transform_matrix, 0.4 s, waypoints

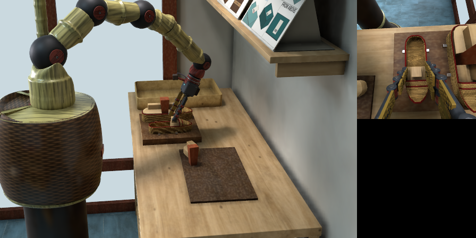R 482 461 110, -44 -5 -89, -10 100 0, 43. Camera 461 -1764 1006, 2 92 -38, 100 -2 0
matrix: -0.891 -0.099 -0.444 0.482 -0.087 0.995 -0.049 0.461 0.446 -0.005 -0.895 0.110; gripper: 0.043

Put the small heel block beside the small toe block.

matrix: -0.891 -0.099 -0.444 0.491 -0.088 0.995 -0.046 0.447 0.446 -0.002 -0.895 0.141
